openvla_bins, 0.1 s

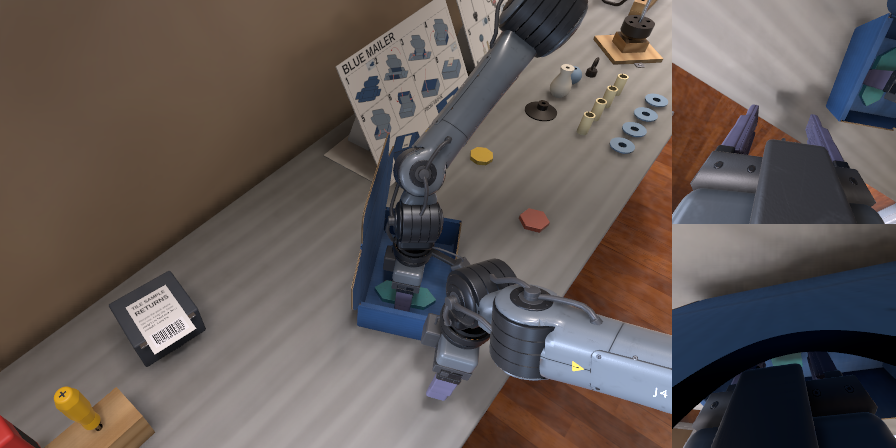R 133 132 972, 1 66 75, 25 -73 64, 56. L 157 214 759, -8 64 77, 25 -73 64, 70. Base. Camera 1625, -1 -66 -75

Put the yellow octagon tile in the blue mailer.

128 117 115 128 128 128 152 128 128 128 128 128 128 189 128 128 128
